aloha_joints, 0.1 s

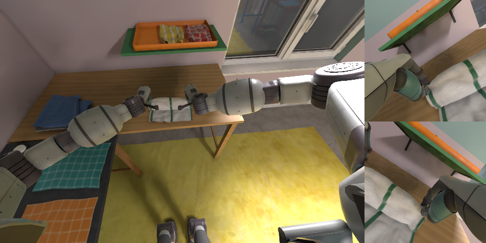R joints 85 40 -111 104 1 -60 105, 735 -109 118, 39 2 -92, 92 3 39, 0, tips 22 52 151, 30 71 154, 5 67 153. L joints 50 42 -65 103 -1 -55 71, 750 143 118, 40 -2 -92, -92 3 -40, 0, tips 21 -52 152, 31 -70 154, 6 -67 153. Torso joints 559. Base. Head -6 54. Camera 113 -7 749, 58 -6 -81, -10 -100 0
[0.880, 0.737, -1.134, 1.794, -0.019, -0.964, 1.248, 0.00, 0.021, -0.052, 0.152, 0.031, -0.070, 0.154, 0.006, -0.067, 0.153, 1.479, 0.705, -1.946, 1.823, 0.015, -1.047, 1.837, 0.00, 0.022, 0.052, 0.151, 0.030, 0.071, 0.154, 0.005, 0.067, 0.153, 0.559, 0.000, 0.000, 0.000, -0.099, 0.951]

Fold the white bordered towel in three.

[0.793, 0.753, -1.121, 1.830, -0.182, -0.931, 1.333, 0.00, 0.024, -0.076, 0.141, 0.029, -0.051, 0.146, 0.007, -0.060, 0.150, 1.415, 0.720, -1.954, 1.861, -0.143, -1.104, 1.906, 0.00, 0.025, 0.076, 0.141, 0.029, 0.051, 0.146, 0.006, 0.061, 0.149, 0.559, 0.000, 0.000, 0.000, -0.097, 0.951]
